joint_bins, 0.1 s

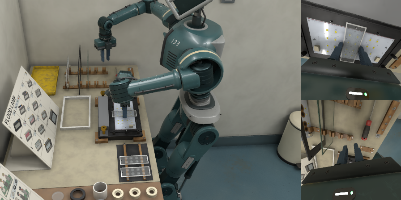R joints 81 75 -91 110 84 -81 100, 401 -368 178, 1 -1 -100, -90 -44 -1, 20. L joints 77 2 -114 97 -107 69 101, 315 -53 47, -1 0 -100, 0 -100 0, 49. Torso joints 453. Base. Camera 428 1299 1124, -14 -79 -59, -99 13 7

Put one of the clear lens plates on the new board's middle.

128 128 128 128 128 128 128 46 128 127 128 127 129 129 128 148 128 128 128 128
